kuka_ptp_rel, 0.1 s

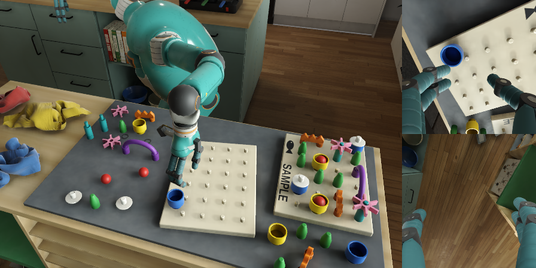R joints 141 111 -81 117 119 -111 -30, 364 -377 1057, 0 1 -100, 32 95 1, 126, tips 0 -75 146, 12 74 147, -12 74 147. L joints 120 125 -90 54 98 -102 -15, 251 774 989, 2 1 -100, -87 -50 -2, 54, tips 0 36 145, 12 -35 147, -12 -35 146. Torso joints 370. Base. Camera 489 1354 1661, -33 -68 -65, -89 45 -2

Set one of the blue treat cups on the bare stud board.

L: PTP_REL {A1 -0.05, A2 -1.02, A3 -0.24, A4 -1.06, A5 0.19, A6 0.19, A7 -1.20}
L: GRIP(54.9)
